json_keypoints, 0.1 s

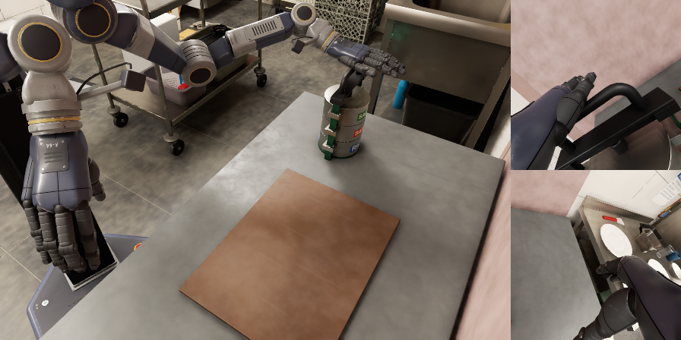R 494 29 316, 0 0 -100, 88 -48 0, 96, tips 15 -12 123, 21 106 124, 4 106 125, -13 107 122, -28 104 102. L 383 760 196, 45 15 -88, -84 -28 -48, 29, tips 55 -104 74, 27 -143 97, 4 -153 102, -18 -145 98, -40 -123 85. Base. Camera 890 1 738, -56 44 -70, 62 78 -1
{"right": {"points": [493.5, 28.4, 435.7, 442.8, 56.8, 315.8, 544.3, 0.6, 315.7], "thumb": [14.9, -12.0, 123.1], "index": [21.1, 105.6, 124.2], "middle": [3.9, 106.3, 125.3], "ring": [-12.6, 106.7, 121.6], "little": [-28.2, 104.4, 102.2]}, "left": {"points": [329.3, 741.7, 301.6, 363.0, 753.1, 184.4, 403.7, 766.5, 207.6], "thumb": [54.7, -104.4, 74.1], "index": [27.1, -143.3, 97.1], "middle": [4.2, -153.0, 102.3], "ring": [-17.7, -144.7, 97.6], "little": [-39.6, -123.0, 84.8]}, "base": [0.0, 0.0, 0.000]}

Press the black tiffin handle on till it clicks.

{"right": {"points": [494.0, 29.2, 435.4, 443.1, 57.5, 315.5, 544.6, 1.4, 315.3]}, "left": {"points": [328.7, 740.9, 282.7, 361.7, 752.0, 165.2, 403.2, 765.6, 188.6], "thumb": [55.4, -104.0, 74.4], "index": [27.1, -143.4, 97.0], "middle": [4.6, -152.4, 102.8], "ring": [-17.8, -144.5, 97.7], "little": [-39.5, -122.5, 85.2]}, "base": [0.0, -0.1, 0.000]}
